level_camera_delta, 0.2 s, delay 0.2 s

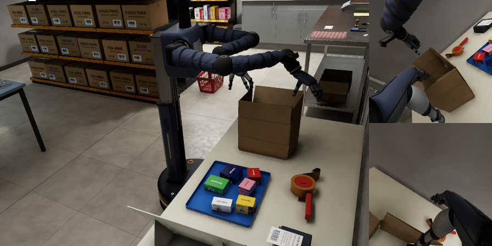R 539 682 1375, 2 100 -2, 84 -3 -55, 96, tips 15 -13 123, 21 106 124, 4 106 125, -12 107 122, -28 104 102. L 239 691 1552, 11 99 -8, -81 14 56, 96, tips 15 12 123, 21 -104 125, 4 -107 125, -13 -107 122, -28 -104 102. Base. Camera 1786, -4 49 87, 100 9 0

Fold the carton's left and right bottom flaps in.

R543504472497500495500t500500500i500500500m500500500r500500500l500500500 L452519536486504482500t500500500i500498500m500500500r500500500l500500500 B500500500
